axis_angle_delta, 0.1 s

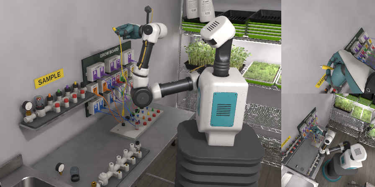R 470 -251 668, 96 22 -17, 22 -98 0, 1, tips 14 34 106, 19 56 108, 6 46 62, -10 44 56, -22 42 51. Base. Camera 247 1178 975, 6 -91 -40, -100 -7 0

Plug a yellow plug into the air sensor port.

position: -1.6 -1.0 -0.1; rotation: -0.11 0.22 -0.97 4.6; gripper: 0.0; thumb: 0.2 1.2 -0.7; index: 0.3 -1.2 -0.8; middle: 0.0 0.0 -0.1; ring: 0.0 0.0 0.0; little: 0.0 0.0 0.0
base: 0.0 0.0 0.0
